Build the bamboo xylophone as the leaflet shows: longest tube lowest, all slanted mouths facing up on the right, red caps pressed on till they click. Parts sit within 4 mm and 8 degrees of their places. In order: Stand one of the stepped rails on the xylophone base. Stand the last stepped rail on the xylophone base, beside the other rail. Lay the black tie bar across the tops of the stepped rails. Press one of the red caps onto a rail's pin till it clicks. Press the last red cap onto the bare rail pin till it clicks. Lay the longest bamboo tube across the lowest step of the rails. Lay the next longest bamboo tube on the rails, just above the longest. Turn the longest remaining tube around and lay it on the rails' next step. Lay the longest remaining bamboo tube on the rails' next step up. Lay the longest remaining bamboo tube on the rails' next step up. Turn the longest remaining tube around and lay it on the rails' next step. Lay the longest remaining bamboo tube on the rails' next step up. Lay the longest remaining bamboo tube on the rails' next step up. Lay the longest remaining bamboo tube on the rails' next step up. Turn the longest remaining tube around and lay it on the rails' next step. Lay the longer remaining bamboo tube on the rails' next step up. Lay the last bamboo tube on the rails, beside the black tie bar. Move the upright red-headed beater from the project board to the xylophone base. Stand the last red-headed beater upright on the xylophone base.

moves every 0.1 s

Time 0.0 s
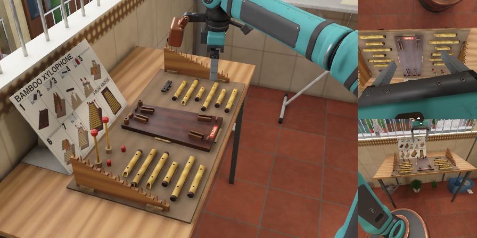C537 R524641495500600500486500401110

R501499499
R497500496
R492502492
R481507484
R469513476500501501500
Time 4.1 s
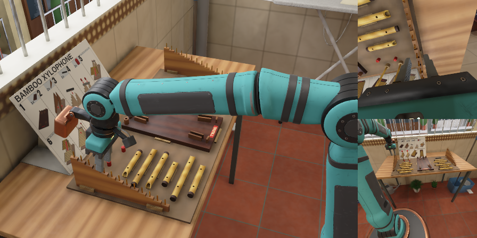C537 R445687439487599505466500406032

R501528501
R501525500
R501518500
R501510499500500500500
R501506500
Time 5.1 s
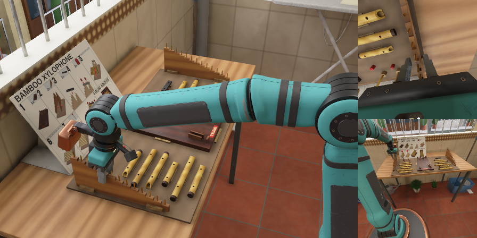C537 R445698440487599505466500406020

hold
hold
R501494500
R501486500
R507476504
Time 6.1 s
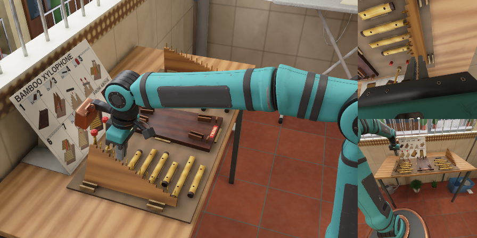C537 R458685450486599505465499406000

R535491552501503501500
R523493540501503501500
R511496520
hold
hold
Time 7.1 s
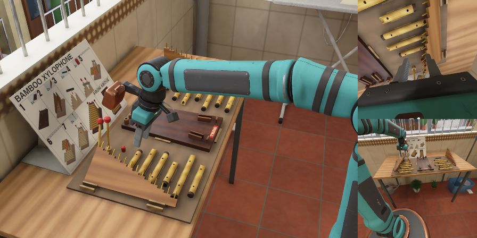C537 R469685464474596494461484409040

R506510497484502513500
R506511496485503513500
R505512496485503513500
R504512495485503513500
R502512494484503513500
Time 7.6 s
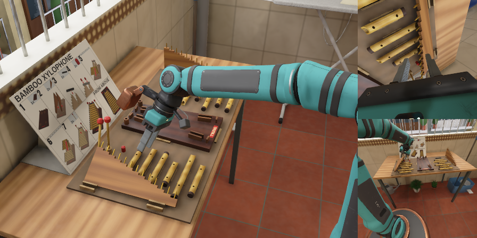C537 R471691462454585473464455419040

R499512493484502513500
R497511493485502513500
R494509493485503513500
R494507492485503513500
R494505493487502511500
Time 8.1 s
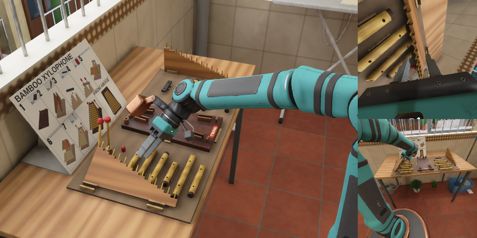C537 R469697459436564457473429435040

R495503495490502509500
R497501497494501505500
hold
R501498499499500501500
hold
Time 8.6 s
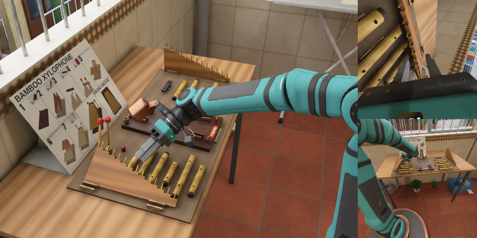C537 R468698458430554453478421442040

R501499499
R500500498
R496503495
R491506491
R486511487
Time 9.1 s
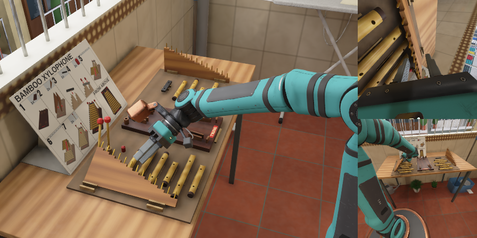C537 R466699457430554453479421442040

R483513485
R484512486
R487509489
R491505492
R494503495
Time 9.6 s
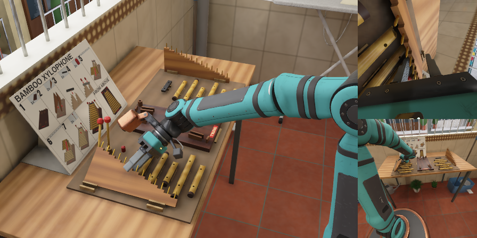C537 R459704452430554452478421442040

hold
hold
R501499499
R501499499500500500460
hold
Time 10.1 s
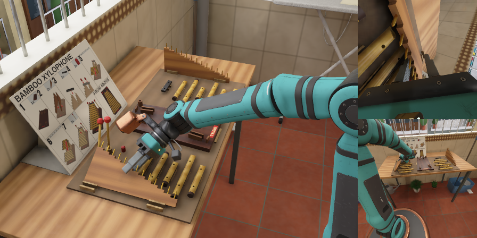C537 R458705451430554452479421442024

hold
hold
hold
hold
hold
hold
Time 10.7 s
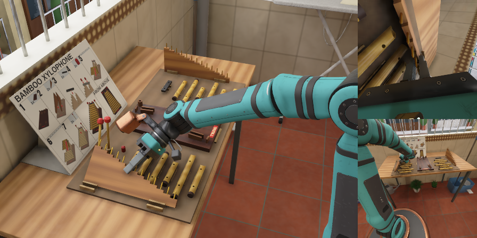C537 R458705451430554453479421442010

R501492499501500500500
R502485499502500499500
R504479499504501499500
R507477500507502498500
R510475500511502497500
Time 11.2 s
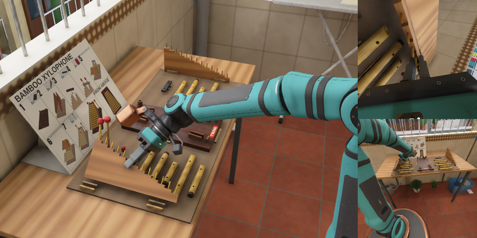C537 R460698451431559457476426437010

R513475501515502496500
R516474503518503495500
R519475506520503495500
R520477512521503494500
R520481520521503494500
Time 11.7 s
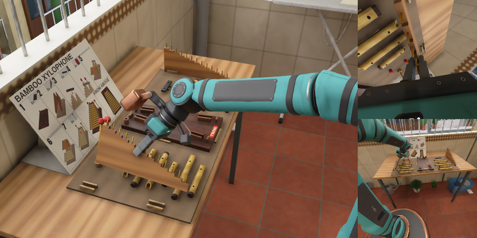C537 R468687455436574480467450420010

R521484533520504494500
R522488546520504494500
R523491556521504494500
R522494560521503494500
R520495562519503494500
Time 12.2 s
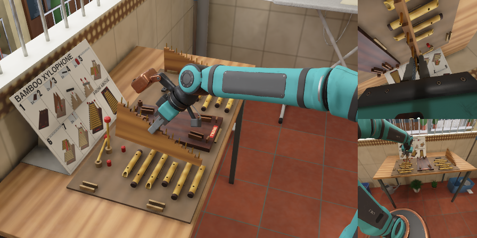C537 R478683478444582509459482410010

R517496562517503494500
R513498563513503496500
R509499561510502497500
R506501557506501498500
R503502549
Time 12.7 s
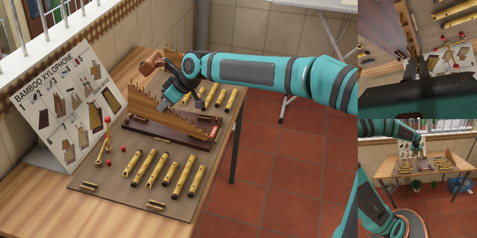C537 R483683506449583525456500410010

R501505536
R500506523
R501505511
R501504504
hold
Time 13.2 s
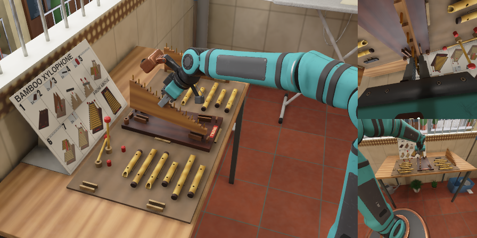C537 R483686515449583525456500410010

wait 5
R501498498
hold
hold
hold
R500498498
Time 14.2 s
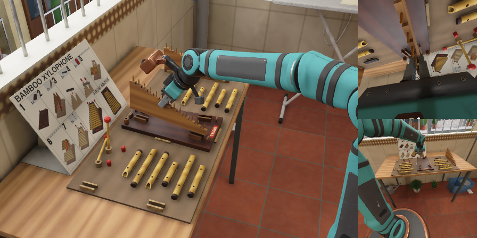C537 R483686514449583525456500410010

R500498497500500501500
R501500497
R501503498
R501507499
R501510499
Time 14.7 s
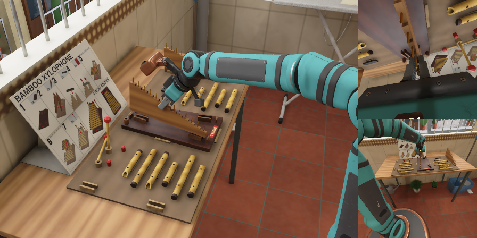C537 R483688514449582525456500410010

R502511498
R503509498
R503505498
R503502498499501500500
R501501499499501499500
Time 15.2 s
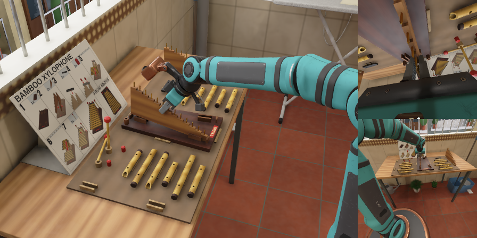C537 R484692514449582525456500410010

R500503499499500497500
R499504499498500496500
R499505499498500496500
R499504499498500497500
R499503499498500498500
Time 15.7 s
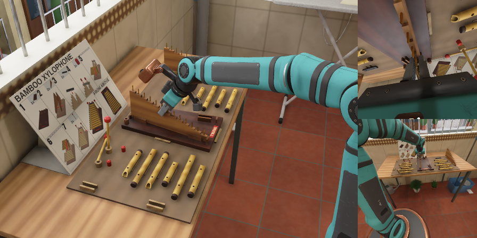C537 R483695514454586523455500410010

hold
R500500499
hold
hold
R500499499500500500514
hold
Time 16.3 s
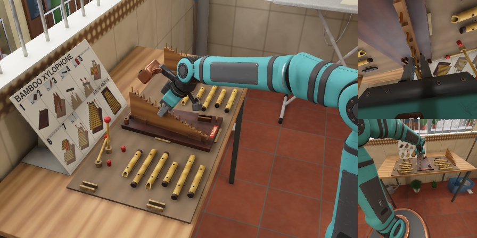C537 R482695514455587522455500410024

hold
hold
R501494499
R501486499
R501471500
R501456501
